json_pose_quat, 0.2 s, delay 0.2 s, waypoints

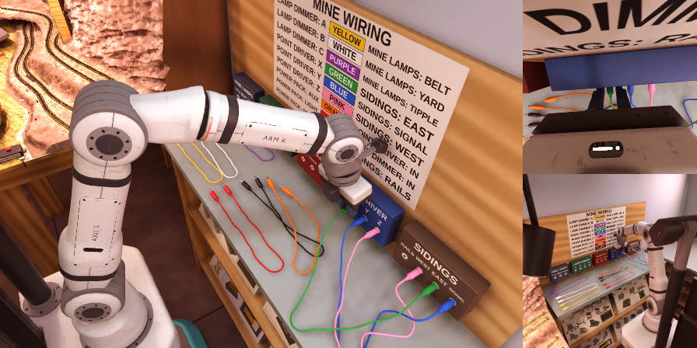R 589 -143 89, 25 0 -97, 0 -100 0, 20. Camera 150 -527 727, 36 62 -69, 86 -52 -2
{"arm": {"position": [0.589, -0.143, 0.089], "rotation": [0.001, -0.992, 0.000, -0.128], "gripper": 0.020}}

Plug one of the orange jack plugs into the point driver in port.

{"arm": {"position": [0.584, -0.142, 0.098], "rotation": [0.003, -0.992, 0.000, -0.125], "gripper": 0.021}}
